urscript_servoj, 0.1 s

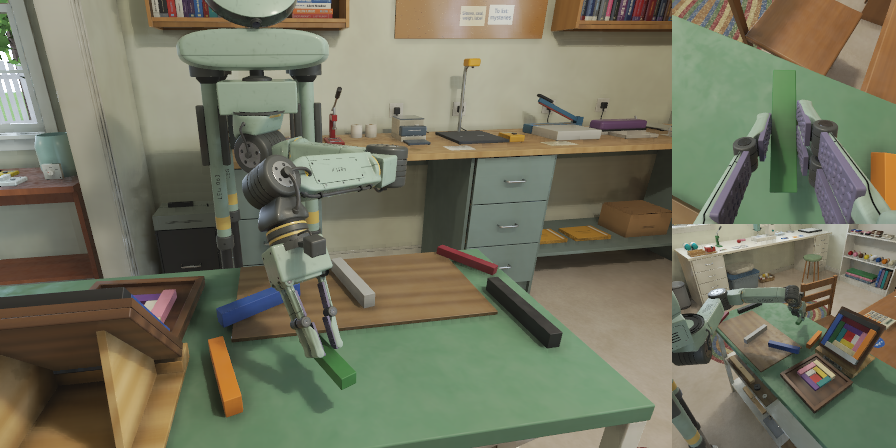R joints -55 90 83 106 123 86 -73, 845 82 83, 54 24 -81, 41 -91 0, 24. Torso joints 618. Camera 1313 30 450, -92 14 -37, 16 99 -1
servoj([-0.9685, 1.5644, 1.4486, 1.8468, 2.1456, 1.5097, -1.2819])
rq_move(205)
set_torso([0.618])

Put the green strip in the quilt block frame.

servoj([-0.9747, 1.5663, 1.4448, 1.8618, 2.1418, 1.5145, -1.2846])
rq_move(217)
